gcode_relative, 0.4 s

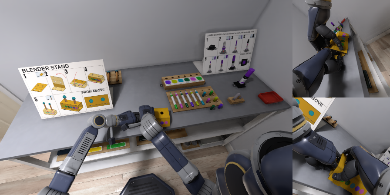R 446 -60 46, 20 0 -98, 98 -5 20, 53, tips 19 7 125, 15 105 124, 6 44 74, -10 40 66, -21 39 60. L 438 -9 -10, 14 -29 -95, -20 93 -31, 0, tips 27 -76 98, 21 -112 122, 5 -40 64, -14 -113 120, -21 -38 54. Base. Head -11 51. Camera 105 -14 647, 62 -12 -78, -18 -98 0

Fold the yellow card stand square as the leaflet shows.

T1 G91 G1 X-1.3 Y-0.8 Z1.7 A-0.2 B0.8 C0.1 S57.2
T1 M100 (thumb) -3.6 -18.8 -1.4
T2 G91 G1 X1.0 Y-0.3 Z-3.5 A-2.6 B-0.6 C0.0 S0.0
